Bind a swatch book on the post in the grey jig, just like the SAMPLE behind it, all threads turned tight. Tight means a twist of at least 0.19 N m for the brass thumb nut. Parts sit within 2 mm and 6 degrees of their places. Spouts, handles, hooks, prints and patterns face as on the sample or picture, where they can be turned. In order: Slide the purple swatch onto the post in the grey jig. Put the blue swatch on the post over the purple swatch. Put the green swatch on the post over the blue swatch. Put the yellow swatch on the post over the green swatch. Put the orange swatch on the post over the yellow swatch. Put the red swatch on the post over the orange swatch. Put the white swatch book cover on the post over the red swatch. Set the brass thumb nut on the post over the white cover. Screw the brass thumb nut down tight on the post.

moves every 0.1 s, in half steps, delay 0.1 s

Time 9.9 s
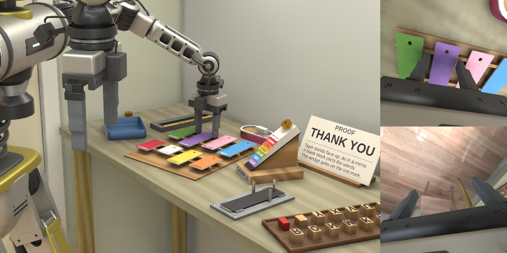C519 R466579458500600500523500597110e397514438 L513654673499600500577500437053e451563673

L500502500
L500502500500500500497
hold
L500502500500500500497
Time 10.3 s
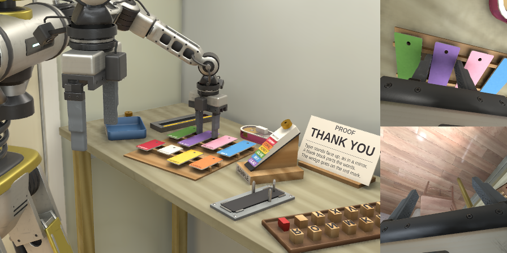C519 R466579458500600500523500597110e397514438 L514654672500600500577500437047e451563673

L500498500
L500490500
L500478500
L500470500
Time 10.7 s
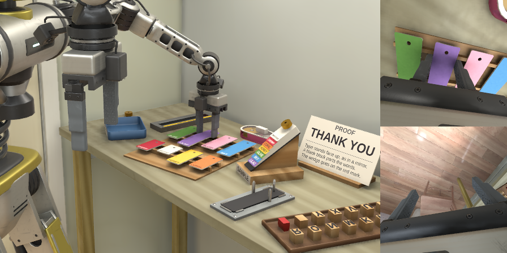C519 R466579458500600500523500597110e397514438 L513653673500600500577500437045e451563673

L500474500
L500486500
hold
hold
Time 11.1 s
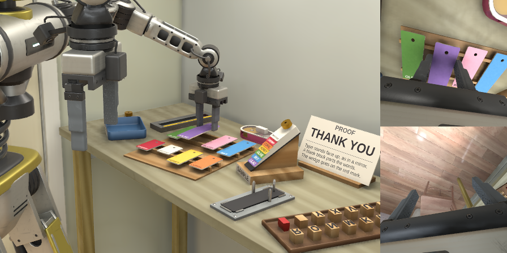C519 R466579458500600500523500597110e397514438 L514648672500600500577500437045e448563674

L504488484500502500500
L510474463
L521466436500504500500
L527468412500506500500
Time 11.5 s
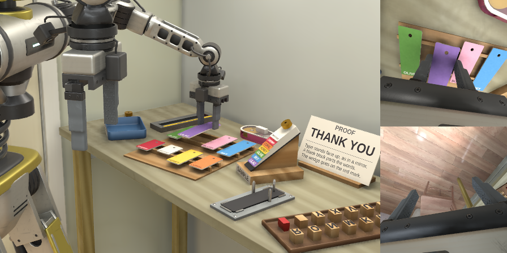C519 R466579458500600500523500597110e397514438 L514645669500600500577500436045e448562674

L530470401502508500500
L528472398500506500500
L529474396500506500500
L531476397500506500500
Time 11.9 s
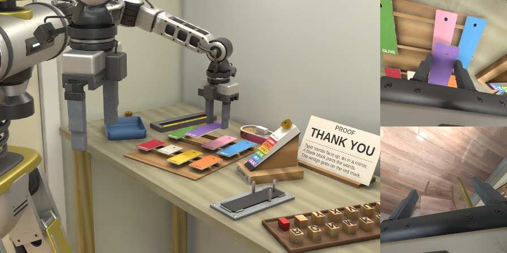C519 R466579458500600500523500597110e397514438 L521638648500600500574500432045e456560670

L531480397498506502500
L529484396498506502500
L531486397500506500500
L531488397500506500500
